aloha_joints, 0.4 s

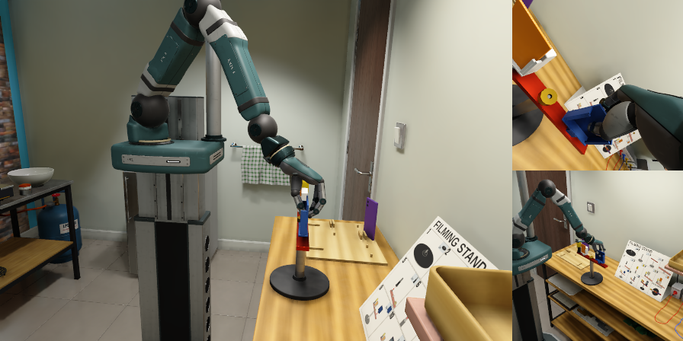R joints -66 33 121 -17 -29, 282 488 246, 33 3 -94, 3 100 4, 0, tips 15 40 124, 25 53 125, 5 54 124. Torso joints 836. Base. Camera 1031 440 511, -97 -10 -21, -11 99 2
[-1.149, 0.571, 2.114, -0.294, -0.500, 0.00, 0.015, 0.040, 0.124, 0.025, 0.053, 0.125, 0.005, 0.054, 0.124, 0.836, 0.000, 0.000, 0.000]

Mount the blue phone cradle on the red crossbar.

[-1.149, 0.558, 2.120, -0.281, -0.500, 0.00, 0.017, 0.061, 0.115, 0.022, 0.042, 0.121, 0.005, 0.044, 0.119, 0.836, 0.000, 0.000, 0.000]
